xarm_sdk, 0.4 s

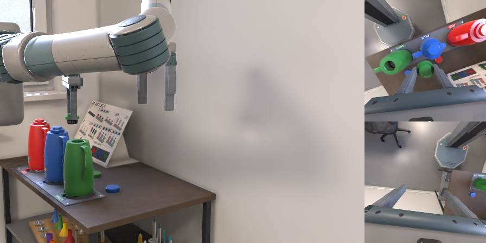R 397 -390 446, 0 0 -100, 0 100 0, 128. L 439 330 294, 0 1 -100, 17 99 1, 56. Base. Camera -243 -1421 626, 57 80 -19, 82 -58 2
right.set_servo_cartesian([397.5, -389.5, 445.7, -179.7, -0.1, -179.9])
right.set_gripper_position(850)
left.set_servo_cartesian([438.7, 329.8, 294.4, 179.3, 0.1, 170.2])
left.set_gripper_position(371)
base.move(0.0, 0.0, 0.0)

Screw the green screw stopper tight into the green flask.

right.set_servo_cartesian([397.5, -389.6, 445.5, -179.8, -0.1, -179.9])
left.set_servo_cartesian([412.2, 221.7, 304.2, 179.9, -0.1, 203.3])
left.set_gripper_position(309)
base.move(-0.1, 0.0, 0.0)
